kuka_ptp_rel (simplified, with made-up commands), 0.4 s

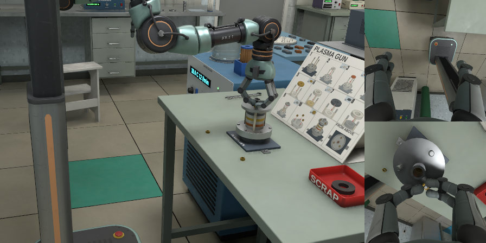R joints 13 15 85 15 -98 49, 485 -333 129, 0 0 -100, 64 -77 0, 2, tips 0 -11 129, 12 8 130, -12 8 130. L joints -23 31 138 30 -110 114, 276 291 224, 0 0 -100, 0 -100 0, 126, tips 0 75 145, 12 -74 147, -12 -74 147. Torso joints 945. Base. Camera -148 -1393 554, 32 87 -37, 94 -33 4

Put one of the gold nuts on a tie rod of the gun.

R: PTP_REL {A1 -0.03, A2 0.08, A3 0.84, A4 0.10, A5 -0.79, A6 4.80}
R: GRIP(0.0)
L: PTP_REL {A1 -0.28, A2 0.45, A3 0.12, A4 0.31, A5 0.37, A6 0.33}
